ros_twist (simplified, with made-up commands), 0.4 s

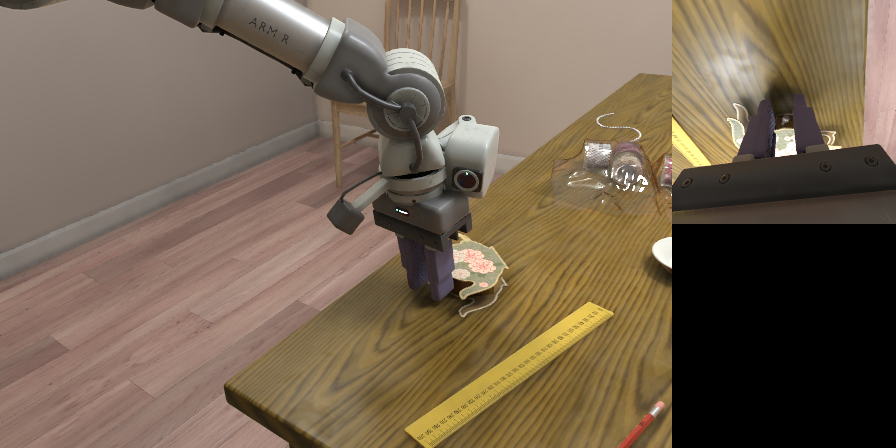R 637 -335 20, 15 1 -99, -14 99 -1, 23. Camera 261 -762 391, 46 76 -46, 83 -55 -8

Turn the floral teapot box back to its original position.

twist: {linear: {x: -0.012, y: -0.002, z: 0.030}, angular: {x: 0.00, y: 0.00, z: 0.00}}
gripper: {position: 0.023}
